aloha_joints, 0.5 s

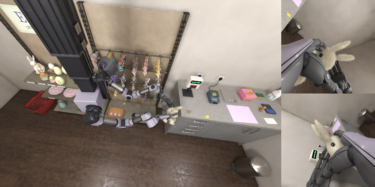R joints 36 -9 103 33 -61 77, 684 -72 303, 33 94 10, 92 -30 -24, 96, tips 14 -2 124, 30 143 97, 5 154 102, -20 146 97, -44 122 86. L joints 48 -11 81 56 -69 58, 688 -40 299, -11 -99 9, -96 13 23, 96, tips 15 12 123, 28 -120 114, 5 -127 121, -15 -94 119, -42 -114 94. Torso joints 474. Base. Camera 387 -587 1194, 4 60 -80, 100 0 5
[0.833, -0.195, 1.410, 0.980, -1.196, 1.017, 1.00, 0.015, 0.012, 0.123, 0.028, -0.120, 0.114, 0.005, -0.127, 0.121, -0.015, -0.094, 0.119, -0.042, -0.114, 0.094, 0.625, -0.157, 1.790, 0.581, -1.070, 1.338, 1.00, 0.014, -0.002, 0.124, 0.030, 0.143, 0.097, 0.005, 0.154, 0.102, -0.020, 0.146, 0.097, -0.044, 0.122, 0.086, 0.474, 0.000, 0.000, 0.000]

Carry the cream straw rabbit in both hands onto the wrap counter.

[0.836, -0.196, 1.402, 0.991, -1.197, 1.013, 1.00, 0.015, 0.012, 0.123, 0.027, -0.119, 0.115, 0.005, -0.123, 0.123, -0.014, -0.088, 0.124, -0.043, -0.115, 0.093, 0.627, -0.156, 1.786, 0.595, -1.065, 1.333, 1.00, 0.015, 0.002, 0.124, 0.031, 0.143, 0.098, 0.005, 0.154, 0.102, -0.020, 0.145, 0.098, -0.045, 0.122, 0.086, 0.474, 0.013, -0.002, 0.002]
